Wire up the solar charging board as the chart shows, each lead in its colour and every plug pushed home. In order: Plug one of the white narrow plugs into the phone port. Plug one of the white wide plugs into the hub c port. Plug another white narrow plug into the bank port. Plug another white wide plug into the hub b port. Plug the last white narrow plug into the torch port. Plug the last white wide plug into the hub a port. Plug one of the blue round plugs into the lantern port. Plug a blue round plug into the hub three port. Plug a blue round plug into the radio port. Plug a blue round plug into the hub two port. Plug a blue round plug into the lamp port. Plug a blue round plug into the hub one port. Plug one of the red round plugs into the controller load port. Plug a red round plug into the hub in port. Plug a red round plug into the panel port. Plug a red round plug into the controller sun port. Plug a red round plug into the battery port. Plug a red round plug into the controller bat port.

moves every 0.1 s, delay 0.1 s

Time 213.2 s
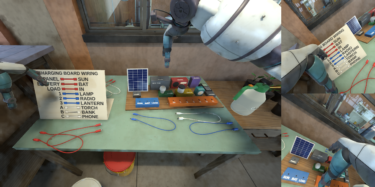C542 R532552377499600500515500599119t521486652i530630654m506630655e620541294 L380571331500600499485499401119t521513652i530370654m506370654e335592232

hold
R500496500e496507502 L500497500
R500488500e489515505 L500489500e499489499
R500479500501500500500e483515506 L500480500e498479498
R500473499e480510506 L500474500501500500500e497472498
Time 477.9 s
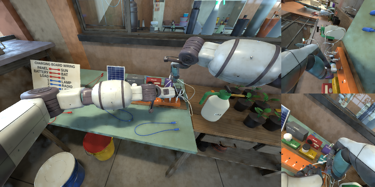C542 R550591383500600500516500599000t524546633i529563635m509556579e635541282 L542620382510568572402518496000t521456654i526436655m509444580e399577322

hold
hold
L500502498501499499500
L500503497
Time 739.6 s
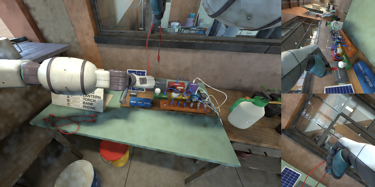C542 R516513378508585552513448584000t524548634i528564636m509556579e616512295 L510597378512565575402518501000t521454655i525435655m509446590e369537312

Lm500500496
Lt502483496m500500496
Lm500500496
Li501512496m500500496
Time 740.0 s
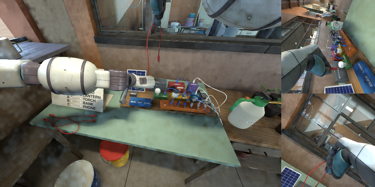C542 R516513378508585552513448584000t524548634i528564636m509556579e616512295 L510597378512565575402518501000t520451655i525433656m509447585e369537312

Li502513496m500500496
Lt503486496i502513496
Lt502494497i501506498m500500502
Lt502505498i499492500m500500508
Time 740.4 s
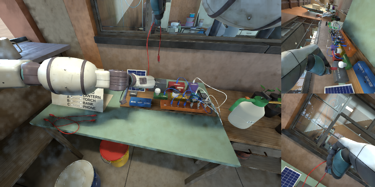C542 R516513378508585552513448584000t524548634i528564636m509556579e616512295 L510597378512565575402518501000t520451655i525433656m509446581e369537312

Lt502509498i499493498m500499510
Lt502513499i498485499m500499508
Lt500510500m500499505
Li499493500
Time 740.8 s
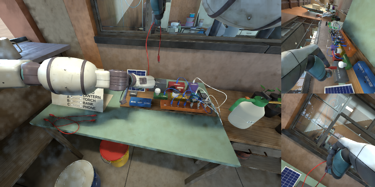C542 R516513378508585552513448584000t524548634i528564636m509556579e616512295 L510597378512565575402518501010t521463653i523421655m509446592e369537312

Li500499500
hold
L500500499
L500500497
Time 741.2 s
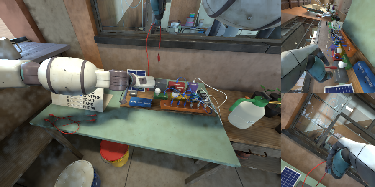C542 R516513378508585552513448584000t524548634i528564636m509556579e616512295 L510597378512565575402518501012t521465653i523420654m509446593e369537312

hold
hold
hold
hold
hold
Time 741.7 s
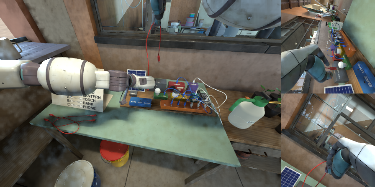C542 R516513378508585552513448584000t524548634i528564636m509556579e616512295 L510597377512565575402518501012t521465653i523420655m509446593e369538312

L500500499
hold
L500501499
hold
hold
